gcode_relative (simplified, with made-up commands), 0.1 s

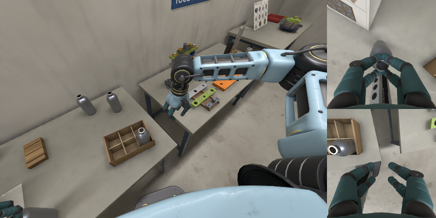R 409 -162 244, 1 0 -100, 22 -98 0, 28, tips 19 -22 131, 19 22 131, -19 23 131, -19 -22 131. L 214 435 176, 1 0 -100, 79 -61 1, 0, tips 19 6 131, 19 -6 131, -19 -6 130, -19 7 130. Base. Camera 123 -20 676, 59 -18 -79, -28 -96 0

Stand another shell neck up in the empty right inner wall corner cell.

T1 G91 G1 X0.0 Y0.0 Z0.0 A0.0 B0.0 C0.0 S28.8
T2 G91 G1 X19.4 Y-19.2 Z7.1
T2 M100 (index) 0.0 1.0 -1.0
T2 M100 (middle) 0.0 1.1 -1.0
T2 M100 (ring) 0.0 -1.0 -0.9
